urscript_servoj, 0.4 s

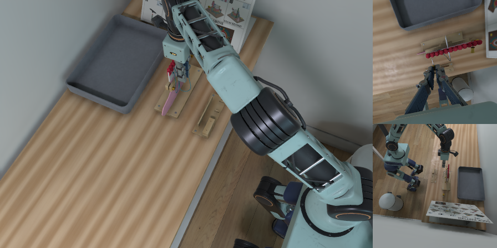R joints -20 40 -61 80 35 80 138, 544 -166 984, 0 0 -100, 1 -100 0, 7. Torso joints 254. Base. Camera 262 346 1825, 22 -39 -89, -90 -44 -3
servoj([-0.3412, 0.6954, -1.0708, 1.3950, 0.6038, 1.3985, 2.4016])
rq_move(241)
set_torso([0.254])
set_base([0.000, 0.000, 0.0000])

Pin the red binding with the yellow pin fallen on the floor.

servoj([-0.3166, 0.7203, -1.0567, 1.3403, 0.6163, 1.4225, 2.4167])
rq_move(254)
set_base([0.000, 0.000, 0.0001])
